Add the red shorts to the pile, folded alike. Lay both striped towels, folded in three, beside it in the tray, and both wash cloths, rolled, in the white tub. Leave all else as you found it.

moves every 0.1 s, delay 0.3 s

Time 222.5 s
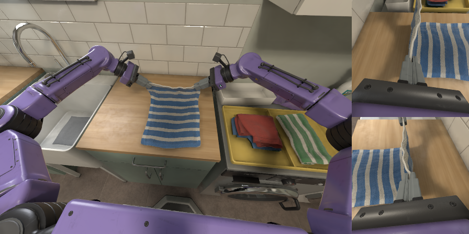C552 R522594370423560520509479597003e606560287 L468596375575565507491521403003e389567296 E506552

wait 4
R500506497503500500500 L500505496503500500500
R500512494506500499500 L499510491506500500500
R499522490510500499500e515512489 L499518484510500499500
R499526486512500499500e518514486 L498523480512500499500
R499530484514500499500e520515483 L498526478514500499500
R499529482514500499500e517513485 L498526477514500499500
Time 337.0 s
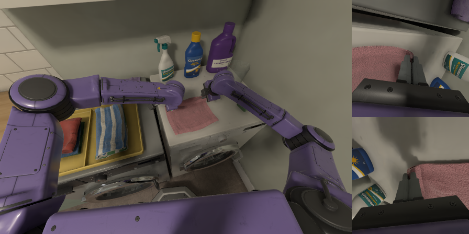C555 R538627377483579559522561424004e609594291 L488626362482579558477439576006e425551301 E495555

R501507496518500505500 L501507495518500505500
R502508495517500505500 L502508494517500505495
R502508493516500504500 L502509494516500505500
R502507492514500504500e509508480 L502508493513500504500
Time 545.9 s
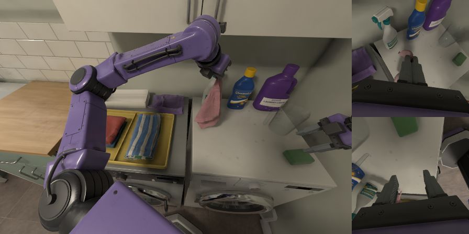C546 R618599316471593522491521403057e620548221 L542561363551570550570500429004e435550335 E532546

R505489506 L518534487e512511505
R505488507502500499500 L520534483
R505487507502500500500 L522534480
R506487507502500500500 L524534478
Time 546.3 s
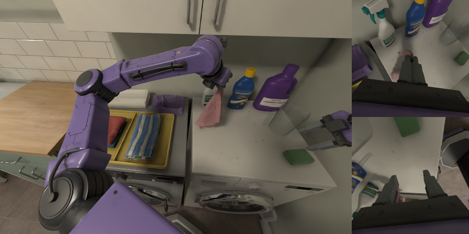C546 R619596317471593523491521403057e619547222 L546570361551571550570500429004e438554336 E532546

R506488507502500500500 L524533477500501501500
R506488508502500500500 L524533477499502501500
R505489508502500500500 L523533477499503501500e522511503
R505489508 L523533478499504501500
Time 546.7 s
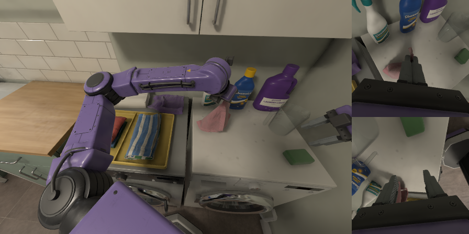C546 R621592319472593525491523403057e618546224 L553582355551571550570500429004e444556337 E532546

R504490508502500500500 L523533478499504501500
R504490508 L523532478499504502500
R504491507 L523532477498504502500e525512500
R504491507502501499500 L523532476498504502500
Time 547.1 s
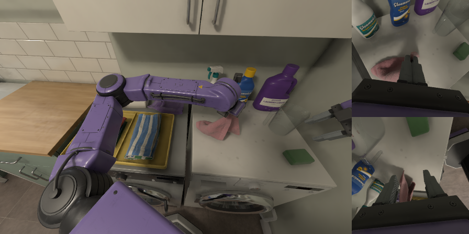C546 R623588322471592527491525404057e617546227 L562594347551572547568500426004e452559338 E532546

R503492506 L523533476498504502500
R503493506 L523533476498505502500
R504494505502500500500 L523533476498505502500e526515496
R504495505 L523534475498506503500e526515495
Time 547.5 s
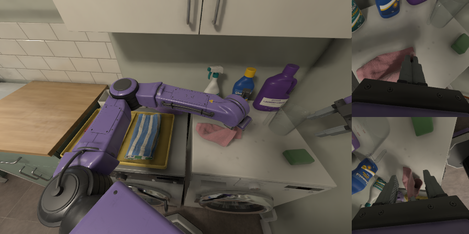C546 R624586324472592528491527404057e615545229 L569603340551574544565500424004e461563338 E532546

R503495505 L523535475497506503500e529518493
R503495505502500500500 L523534474497506504500e528516492
R502496504 L521533474497506504500e527515491
R502496504502500500500 L520530474497506504500e526515491
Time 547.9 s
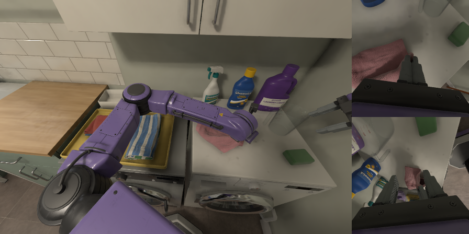C546 R625583326472591530491529405057e615545231 L578616331551577539560500420004e470567336 E532546

R501497503 L519526475497506504500
R500497502 L518523477497505504500
R500498502 L516520478497505504500
L515518478497504504500
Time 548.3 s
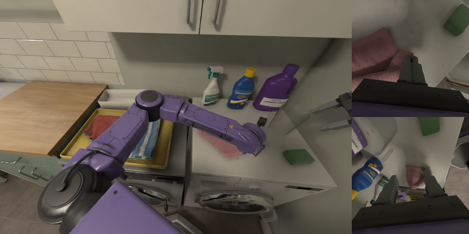C546 R626582328472591532491530405057e614545232 L585626323549581532555500416004e479572333 E532546

R500499501 L512514481498504503500
L509509485498503503500e513507492
L505505491
R499499500
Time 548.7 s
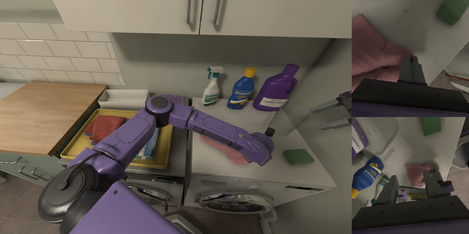C546 R626582328472591532491531405057e614545232 L590633316547584528551500414004e486575329 E532546

hold
hold
hold
R500500500 L501503498500501501510
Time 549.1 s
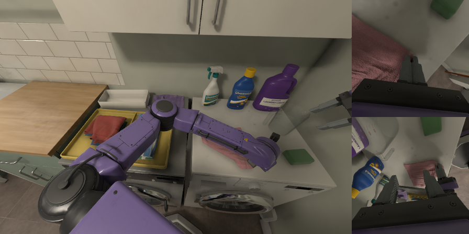C546 R626582328472591532491531405057e614545233 L591634314546585526549500413004e488576328 E532546

R500501500 L502505496499501502522
R500503500500501499500 L501502496497499504500
R500505500499502498497 L499494499496495506507
R500506500498503497500 L497481502494490508500
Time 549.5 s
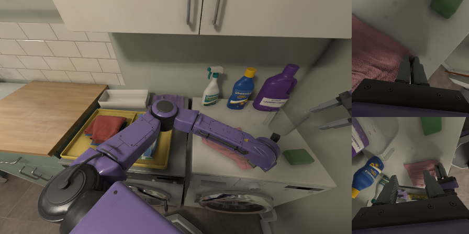C546 R626582328472591532491531405057e614545232 L592635313545586525549500413026e489576328 E532546

R499507500497504496500 L495470504494486510504e513481491
R498508499496504496500 L494468506493482509500
R498508499497504497500 L494471506493480507500
R498507499497503497500 L493477507493479505500
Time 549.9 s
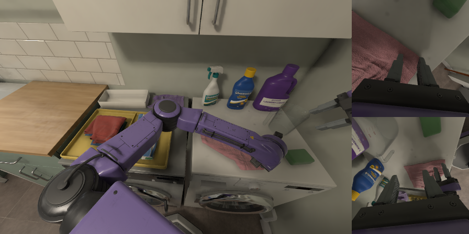C546 R626584328475592531489529405054e614545232 L591631313536590524556499417037e492573326 E532546

R498507499497503498500 L493481507494478504500
R498506500497503498500 L492483507494477503500
R498506500497503498497e499502502 L491485507494477502503e503488496
R498505500497503498497 L490486506494477502500e502491497
